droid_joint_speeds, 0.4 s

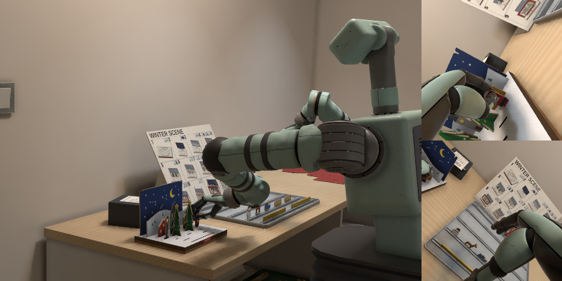R joints 44 65 -8 137 108 -131 104, 432 -257 223, 0 0 -100, 100 0 0, 81, tips 13 -10 103, 17 87 105, 3 89 105. L joints 89 21 -97 88 52 -103 133, 577 -4 40, 40 23 -89, -91 5 -40, 0, tips 18 -54 94, 18 -62 105, 3 -62 105. Torso joints 215. Base. Camera -347 1459 508, 52 -84 -13, -85 -53 4

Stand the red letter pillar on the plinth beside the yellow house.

[0.00, 0.00, 0.00, 0.00, 0.00, 0.00, 0.00, 0.00, 0.000, 0.000, 0.000, 0.000, 0.000, 0.000, 0.000, 0.000, 0.000, -0.03, -0.01, -0.01, -0.02, -0.04, 0.02, 0.01, 1.00, 0.000, 0.000, 0.000, 0.000, 0.000, 0.000, 0.000, 0.000, 0.000, 0.000, 0.000, 0.000, 0.000]
